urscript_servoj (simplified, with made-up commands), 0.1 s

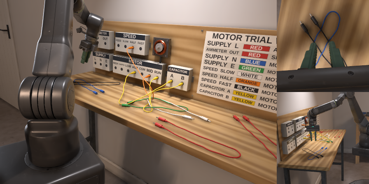R joints -60 41 64 20 68 -73, 356 532 960, -21 28 -94, 81 59 0, 24. Torso joints 396. Base. Camera -32 -545 1187, 55 76 -34, 82 -57 5
servoj([-1.0440, 0.7180, 1.1108, 0.3562, 1.1837, -1.2759])
rq_move(201)
set_torso([0.396])
set_base([0.000, 0.000, 0.0000])

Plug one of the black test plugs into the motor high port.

servoj([-1.0712, 0.7638, 1.0657, 0.3603, 1.2334, -1.3975])
set_base([0.000, 0.000, 0.0001])
